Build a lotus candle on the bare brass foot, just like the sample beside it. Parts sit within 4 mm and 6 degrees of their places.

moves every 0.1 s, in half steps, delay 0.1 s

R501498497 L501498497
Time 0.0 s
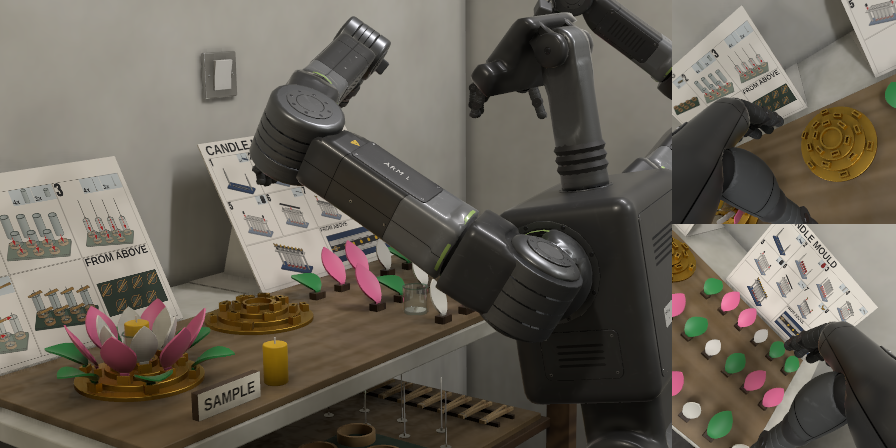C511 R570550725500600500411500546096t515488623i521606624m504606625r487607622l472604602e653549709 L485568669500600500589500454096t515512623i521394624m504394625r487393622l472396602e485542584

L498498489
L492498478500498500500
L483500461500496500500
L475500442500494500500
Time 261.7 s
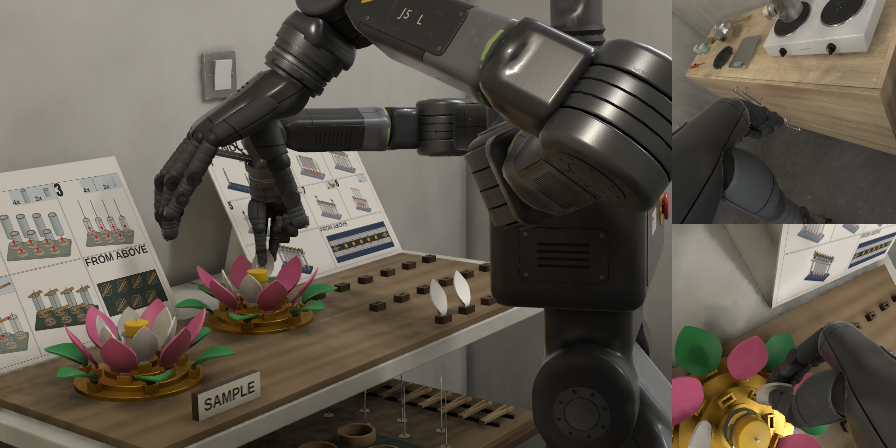C511 R466605698494597475518526595000t515539624i524551626m507553625r490543556l478542551e541553702 L474551500500600500599500517096t515512623i521394624m504394625r487393622l472396602e549526448

hold
hold
R500500500502502499500
R500502500506506498500
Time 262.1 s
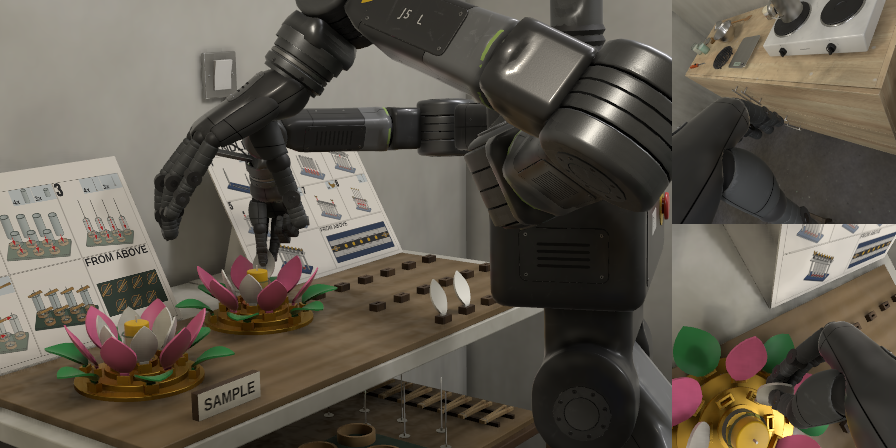C511 R466605698494597475519526595000t515539624i524551626m507553625r490543556l478542551e542553703 L474551500500600500599500517096t515512623i521394624m504394625r487393622l472396602e549526448

R500504500509508499500
R500504500511508498500
R500506500506506498500
R500506500
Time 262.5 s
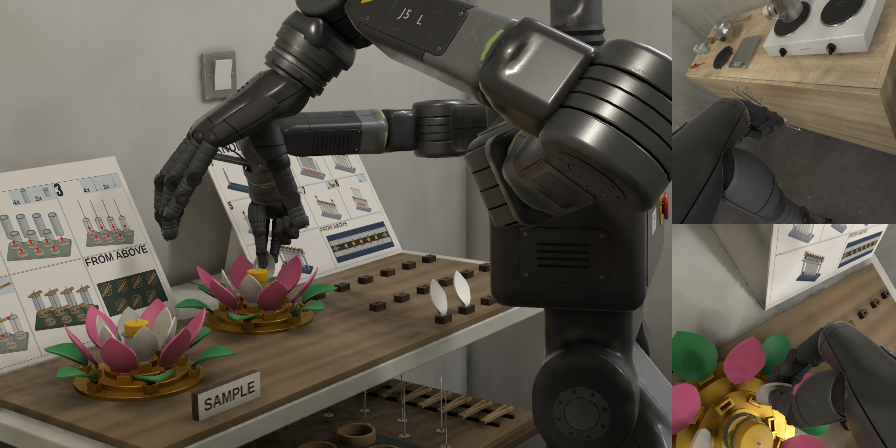C511 R467606698495598481524519595000t515539624i524551626m507553625r490543556l478542551e540554702 L474551500500600500599500517096t515512623i521394624m504394625r487393622l472396602e549526448

R500506500
R499504498
R500506500
R501508502
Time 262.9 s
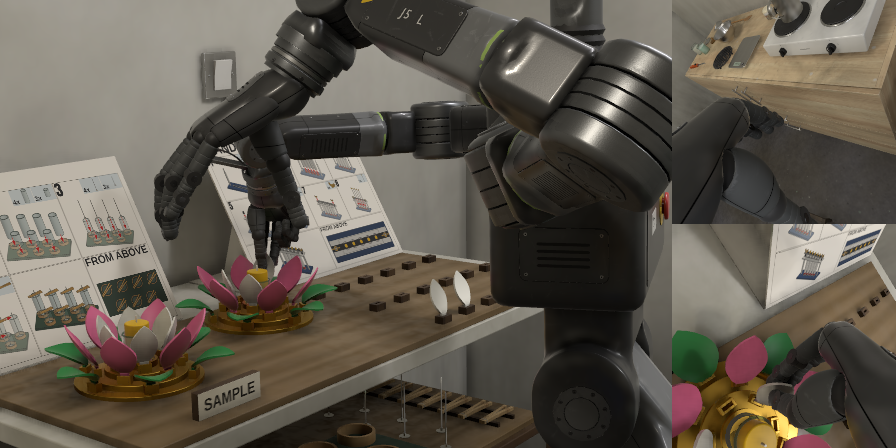C511 R466607698494598481524519595000t515539624i524551626m507553625r490543556l478542551e539554701 L474551500500600500599500517096t515512623i521394624m504394625r487393622l472396602e549526448

hold
R501502502
Rt503510497i498494497m499496498
hold
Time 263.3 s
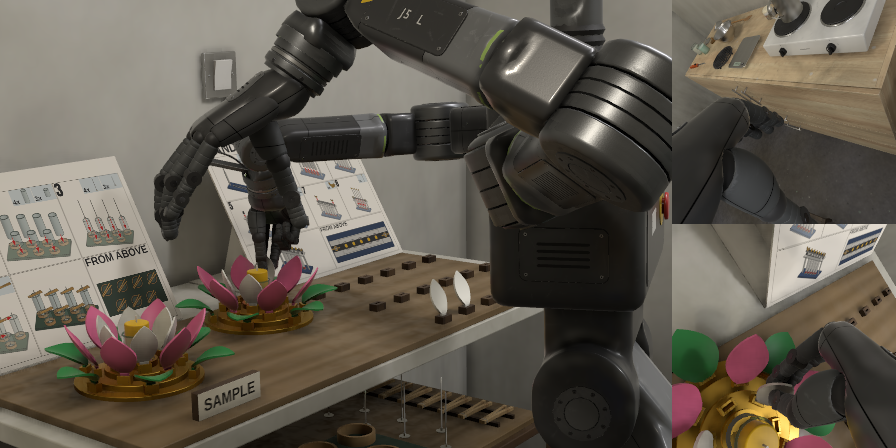C511 R466608698494598481524519595000t515539624i524551626m506553625r490543556l478542551e540555701 L474551500500600500599500517096t515512623i521394624m504394625r487393622l472396602e549526448

hold
R499502503
R499504503
R500508500
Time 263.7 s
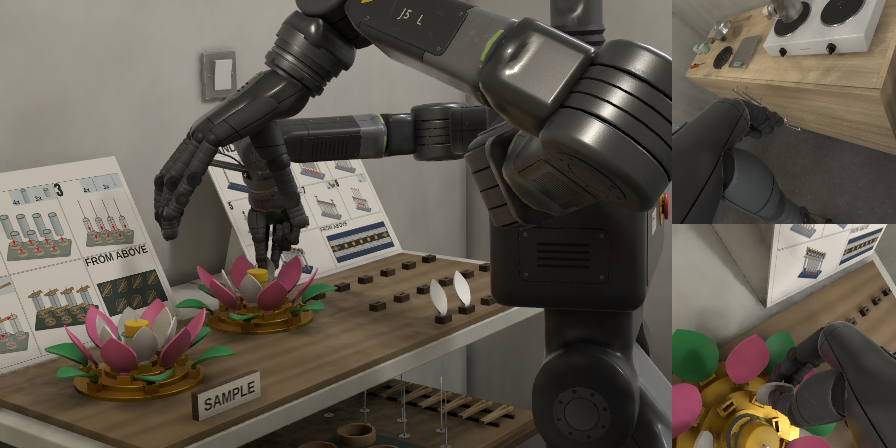C511 R466608698494598481525519595000t516539624i524552625m506553625r490543556l478542551e540555701 L474551500500600500599500517096t515512623i521394624m504394625r487393622l472396602e549526448

R500508500499500498500t502507498i499495498m500497499
Rt501502499i500498499m500499499
Rt500499500i500501500m500501500
Rt500499500i500502500
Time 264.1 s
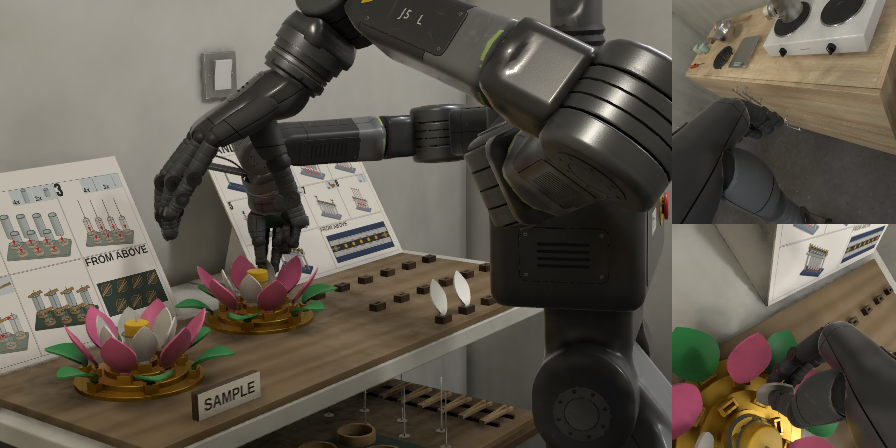C511 R466610698495598481525520595000t516538624i524552625m506553625r490543556l478542551e539555701 L474551500500600500599500517096t515512623i521394624m504394625r487393622l472396602e549526448

Rt500498500i500502500m500502500
Rt500498500i500502500m500503500
Rt500494500i500507500m500507500r500499501l500499501
Rt500496500i500507500r500499502l500500503
Rr500500505l500499504
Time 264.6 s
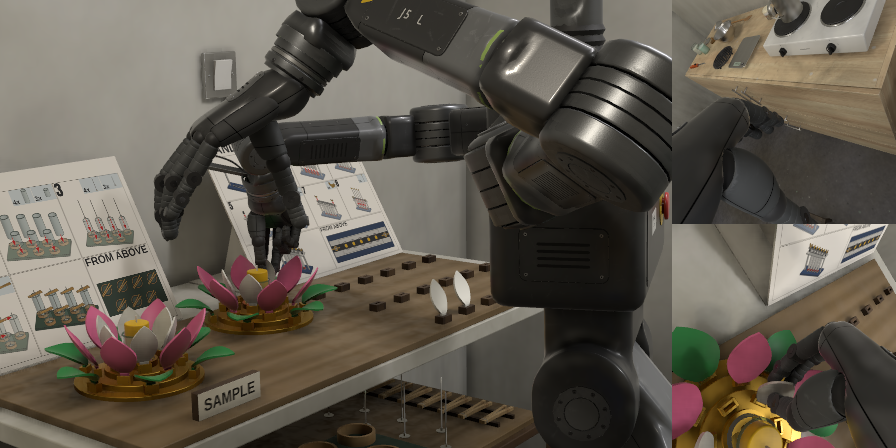C511 R466610698495598481525520595007t515535624i524556625m506558625r490543556l478542551e539555701 L474551500500600500599500517096t515512623i521394624m504394625r487393622l472396602e549526448

Rr500499504l501498506
Rr500498506
R499496503r500499505l500500502
R501492504r500499504l500500502
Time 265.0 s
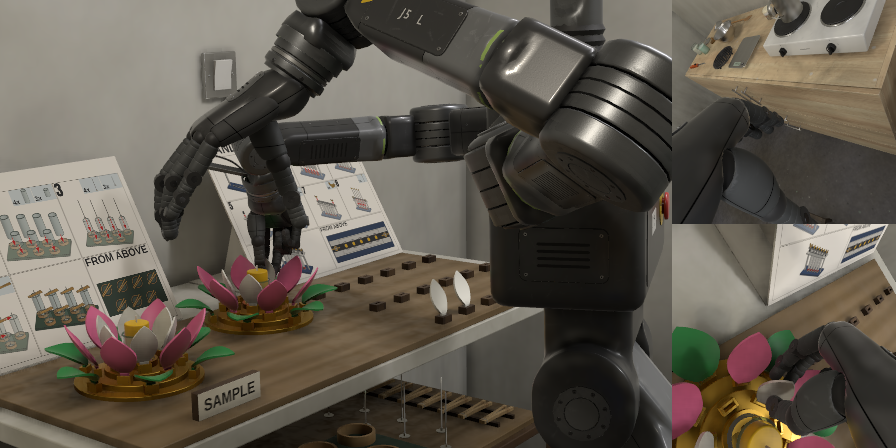C511 R466610698495598481525520595014t515532624i524561625m506562625r490541562l478540557e539555701 L474551500500600500599500517096t515512623i521394624m504394625r487393622l472396602e549526448

R501482504r500500502e502484503
R502472506
R504462509l501499501
R511458512500498500500
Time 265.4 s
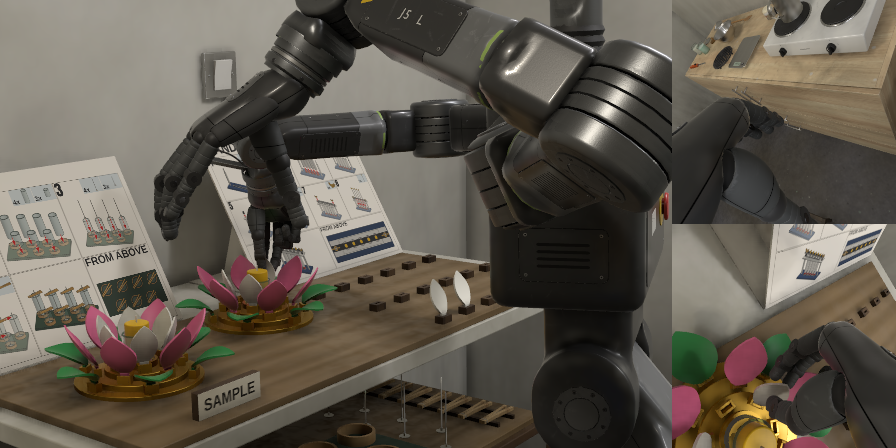C511 R466606698495598481525520595014t515532624i524561625m506562625r490540566l478540559e539553701 L474551500500600500599500517096t515512623i521394624m504394625r487393622l472396602e549526448

R526462516500494500500
R543468524500488500500
R568478531497482499500
R587488537497476499500
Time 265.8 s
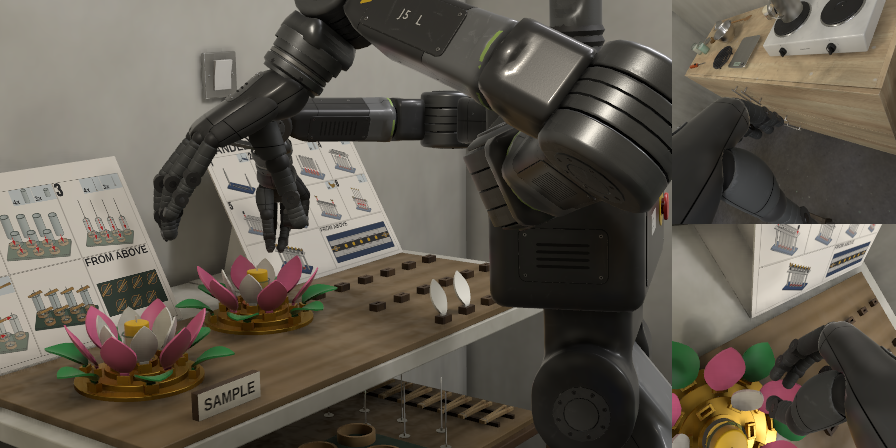C511 R471599701496598481521519596014t515532624i524561625m506562625r490540566l479539560e545550705 L474551500500600500599500517096t515512623i521394624m504394625r487393622l472396602e549526448

R602496542497472499500
R606498544497470499500
R606500541497470499500
R604500542497470499500
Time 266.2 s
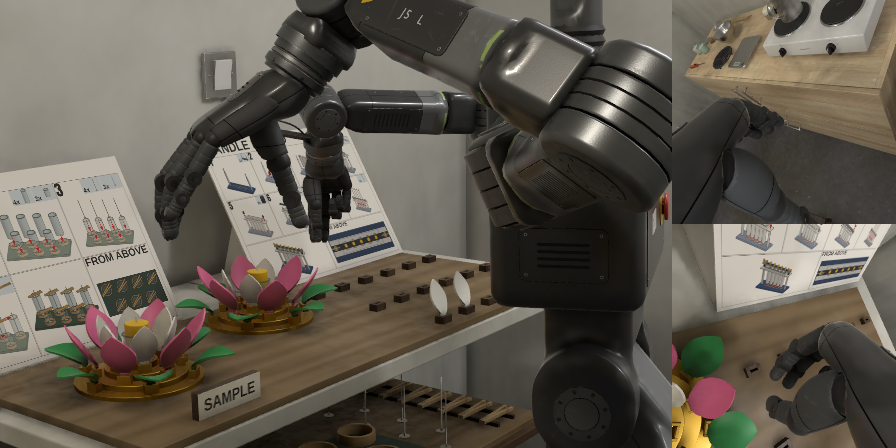C511 R491597710500598479502521598014t515532624i524561625m506562625r490540566l479539560e568549713 L474551500500600500599500517096t515512623i521394624m504394625r487393622l472396602e549526448

R604500542497470499500
R604498542497470499500
R606498541496470498500
R606500541496470498500
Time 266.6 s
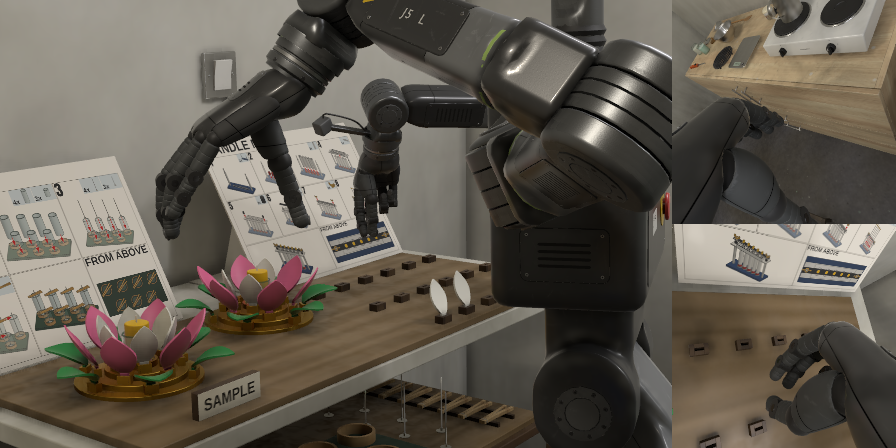C511 R513597718504597478481523596014t515532624i524561625m506562625r490540566l479539560e595547713 L474551500500600500599500517096t515512623i521394624m504394625r487393622l472396602e549526448

R604500542497470499500
R604498542497470499500e612490454
R603498541499470498500e599492449
R603500541499470498500e589492446
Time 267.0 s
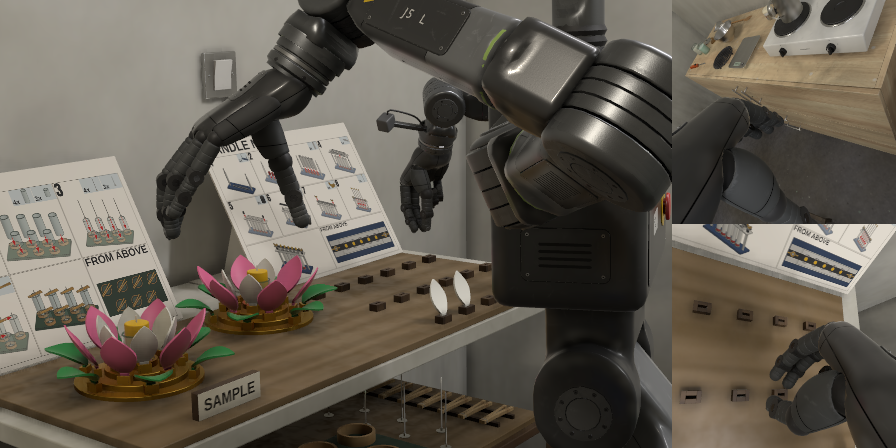C511 R536597726510597477461525589014t515532624i524561625m506562625r490540566l479539560e619544705 L475551500500600500599500517096t515512623i521394624m504394625r487393622l472396602e549526448

R604500542498470497500e581490444
R603498541496470498500e567494446
R603498541499470498500e561498448 Le506498501
R603500541499470498500e552504452
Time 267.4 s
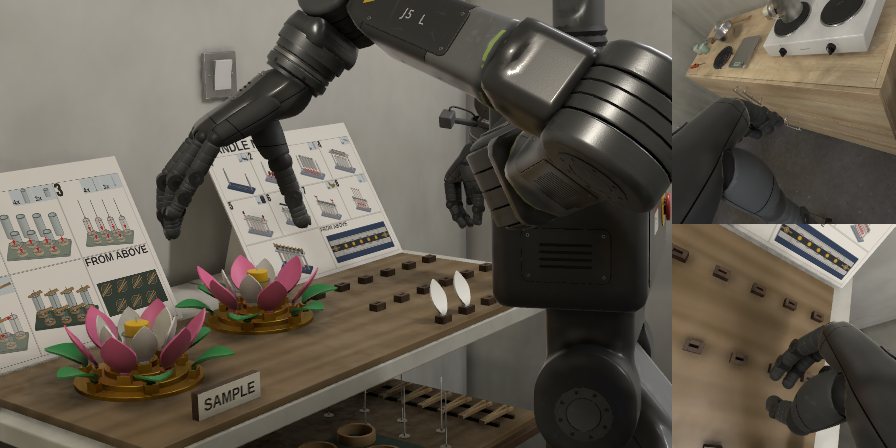C511 R558597735515596478443527578014t515532624i524561625m506562625r490540566l479539560e636542694 L475551500500600500599500517096t515512623i521394624m504394625r487393622l472396602e549527448

R597504538499472498500
R585512531499476498500
R564520522499482498500
R546528514499486498500
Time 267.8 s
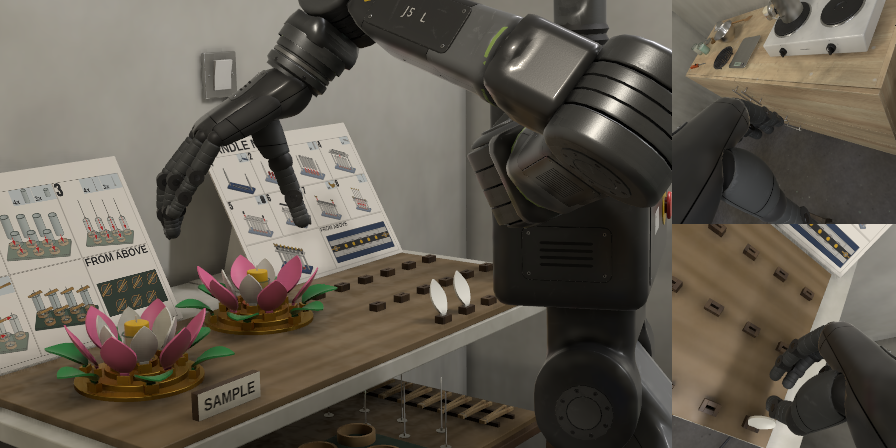C511 R579598743520596481430527566014t515532624i524561625m506562625r490540566l479539560e645543686 L475551500500600500599500517096t515512623i521394624m504394625r487393622l472396602e549525448

R525532505
R512528499
R503516498
hold
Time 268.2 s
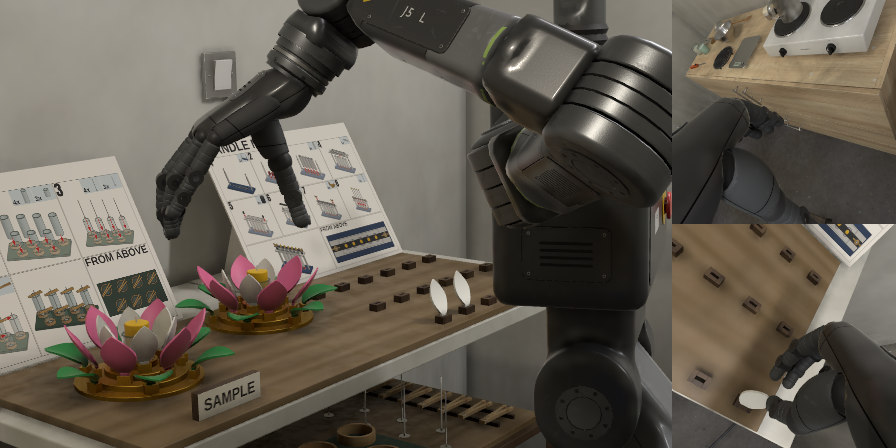C511 R586605744521596481426528561014t515532624i524561625m506562625r490540566l479539560e646544684 L474551500500600500599500517096t515512623i521394624m504394625r487393622l472396602e549525448

hold
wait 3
R496498498
hold
hold
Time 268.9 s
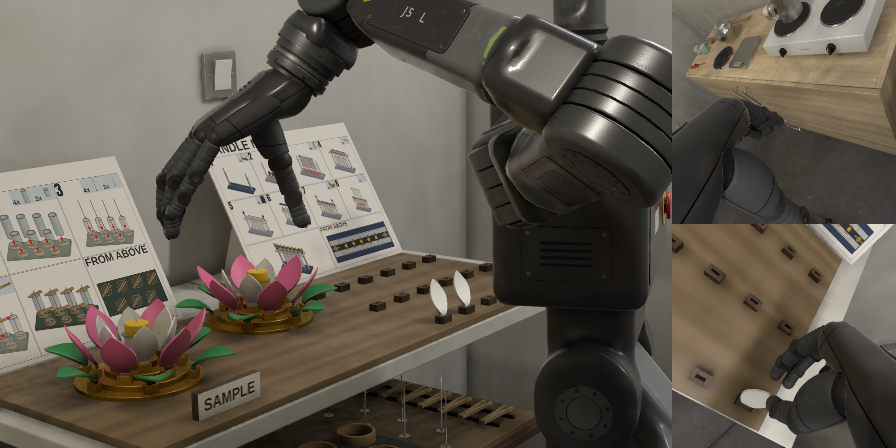C511 R586605744521596482426528561014t515532624i524561625m506562625r490540566l479539560e647544684 L474551500500600500599500517096t515512623i521394624m504394625r487393622l472396602e549525448

hold
R499504498
R499508496
R501516494503500501500
R503522493
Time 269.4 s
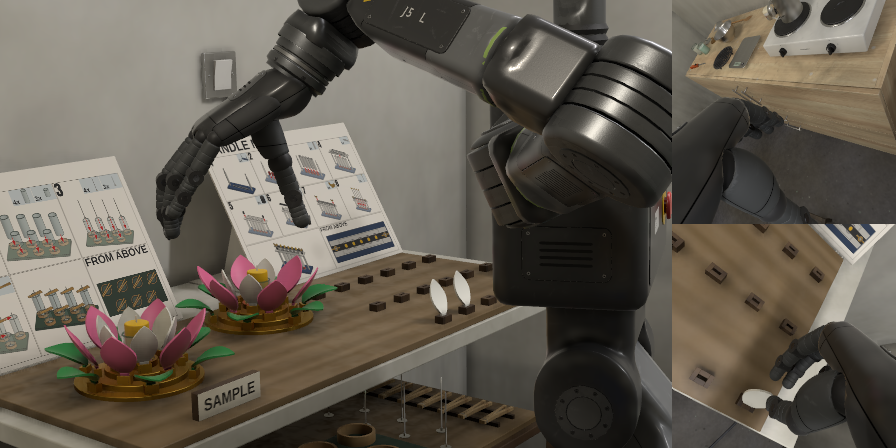C511 R586606744522596482426528561014t515532624i524561625m506562625r490540566l479539560e647544684 L474551500500600500599500517096t515512623i521394624m504394625r487393622l472396602e549525448

R504528492501498502500
R505530494
R504526495e508512490
R502520496
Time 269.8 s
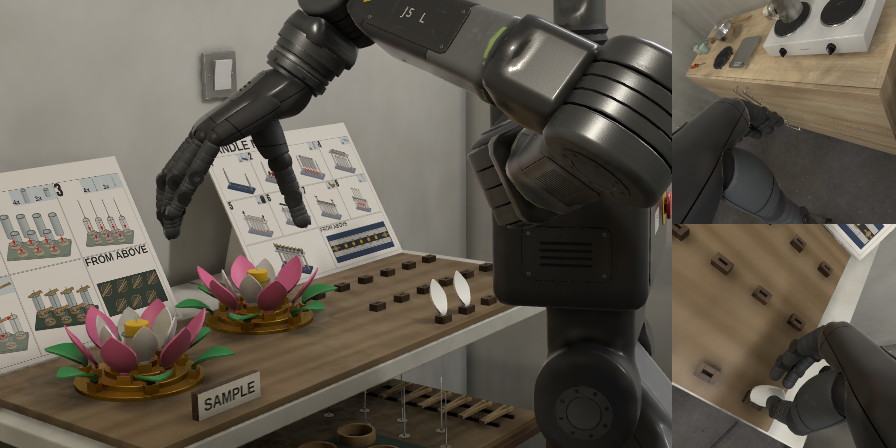C511 R587612742521596483425527561014t515532624i524561625m506562625r490540566l479539560e648544682 L474551500500600500599500517096t515512623i521394624m504394625r487393622l472396602e549525448

R499510498
hold
R497500499
Rt500502500i500497500m500497500
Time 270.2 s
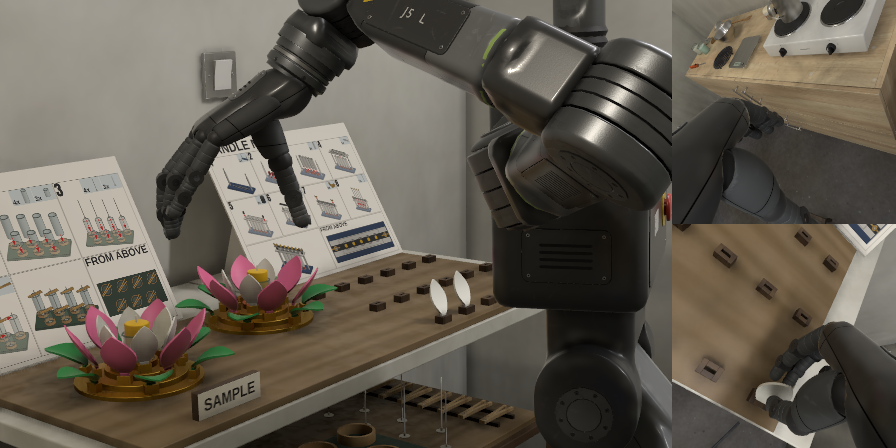C511 R588615742521596483425527561014t515532624i524561625m506562625r490540566l479539560e648546682 L474551500500600500599500517096t515512623i521394624m504394625r487393622l472396602e549526448

Rt500504500i500495500m500495500
Ri500495500m500495500
Rt500504500i500495500m500495500
Rt500504500i500495500m500495500
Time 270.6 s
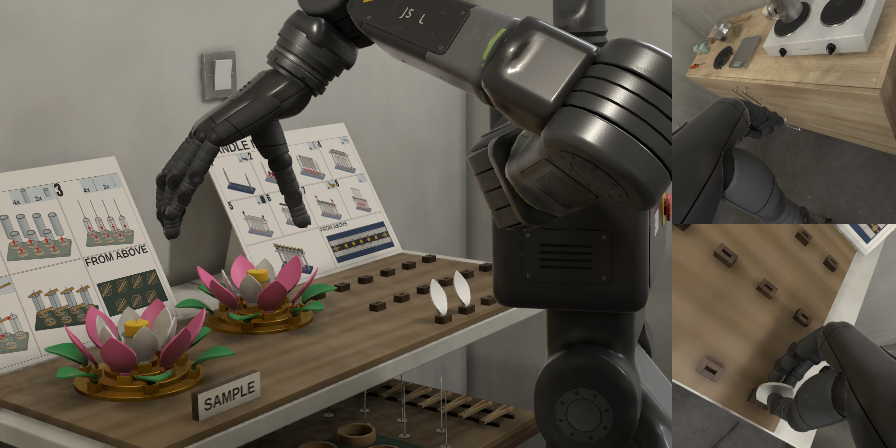C511 R588615742521596483425527561006t515536624i524556626m506557625r490540566l479539560e648546682 L474551500500600500599500517096t515512623i521394624m504394625r487393622l472396602e549526448

Ri500494500m500495500
Rt499504500
R498496501t500503499i499498499m500499499l500500499
R498492501t501508497i498497498m500498498r500500498l500501498
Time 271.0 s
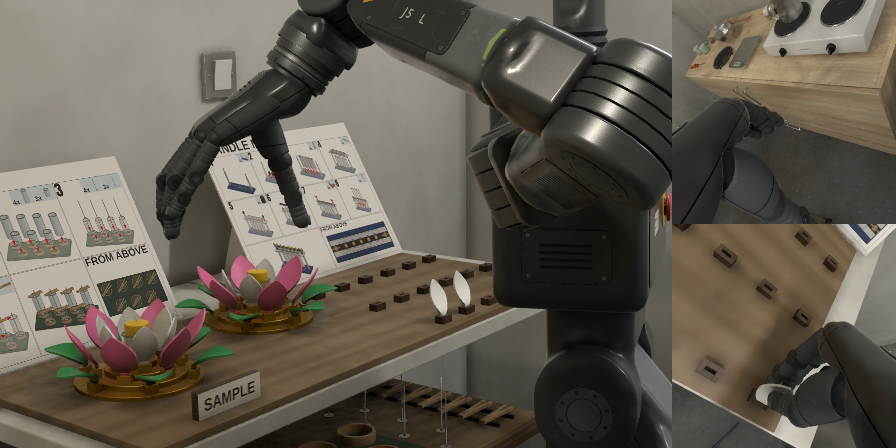C511 R588615742521596483425527561000t515538625i525552626m506552626r490540566l479539560e648546682 L474551500500600500599500517096t515512623i521394624m504394625r487393622l472396602e549526448

R497488499t501512495i498496497m500496496r500500497l501500497
R497482499t501511496m500495497r500500497l501501497
R499474498i499494498m500494498r500500497
R497466499r500500497l501500498
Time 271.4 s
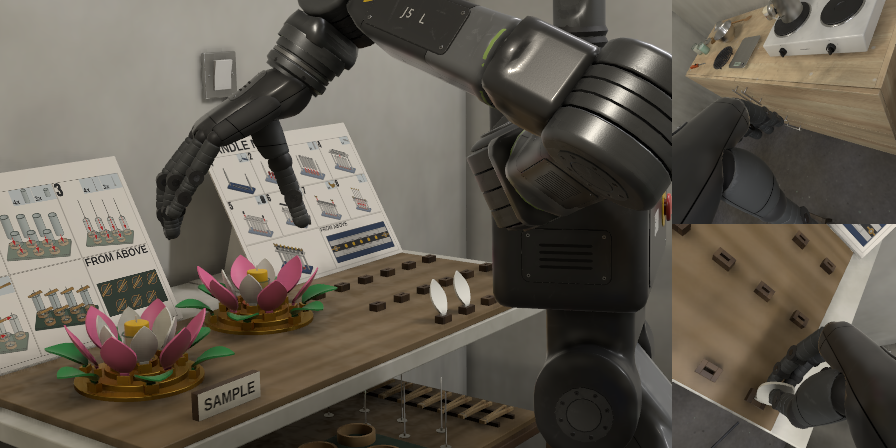C511 R588612742521596483425527561000t515540624i524553625m506553625r490540563l479540556e648545682 L474551500500600500599500517096t515512623i521394624m504394625r487393622l472396602e549526448

R497462499r500500497l500500498
R497464499
R497476499r500501497l500500498
hold
